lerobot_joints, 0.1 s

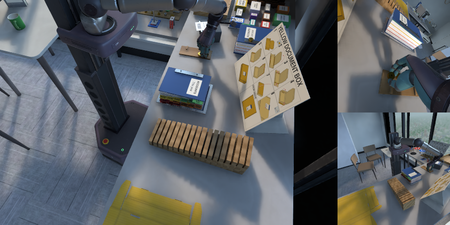R joints -25 86 49 60 112 -94 -7, 453 323 24, 0 0 -100, -9 -100 0, 16, tips 15 31 124, 24 63 126, 6 59 125, -10 40 59, -21 39 54. Torso joints 890. Base. Camera 708 -597 882, -26 47 -84, 89 45 -2
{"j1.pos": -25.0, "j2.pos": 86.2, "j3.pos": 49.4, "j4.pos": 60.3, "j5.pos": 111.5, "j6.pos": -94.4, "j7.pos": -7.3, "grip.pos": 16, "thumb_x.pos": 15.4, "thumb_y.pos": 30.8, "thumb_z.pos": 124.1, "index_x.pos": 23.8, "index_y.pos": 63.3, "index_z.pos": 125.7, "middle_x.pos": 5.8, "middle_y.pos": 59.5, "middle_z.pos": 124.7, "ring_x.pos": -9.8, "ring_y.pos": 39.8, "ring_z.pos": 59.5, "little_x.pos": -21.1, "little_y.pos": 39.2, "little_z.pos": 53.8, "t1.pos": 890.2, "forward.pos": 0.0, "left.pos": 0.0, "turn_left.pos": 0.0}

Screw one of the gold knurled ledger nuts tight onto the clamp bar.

{"j1.pos": -24.5, "j2.pos": 84.7, "j3.pos": 49.8, "j4.pos": 61.6, "j5.pos": 111.8, "j6.pos": -95.1, "j7.pos": -7.5, "grip.pos": 1, "thumb_x.pos": 16.3, "thumb_y.pos": 40.8, "thumb_z.pos": 122.1, "index_x.pos": 22.8, "index_y.pos": 56.3, "index_z.pos": 123.8, "middle_x.pos": 5.6, "middle_y.pos": 56.4, "middle_z.pos": 123.5, "ring_x.pos": -9.8, "ring_y.pos": 40.9, "ring_z.pos": 57.3, "little_x.pos": -20.8, "little_y.pos": 40.1, "little_z.pos": 52.5, "t1.pos": 890.3, "forward.pos": 0.0, "left.pos": -0.1, "turn_left.pos": 0.0}
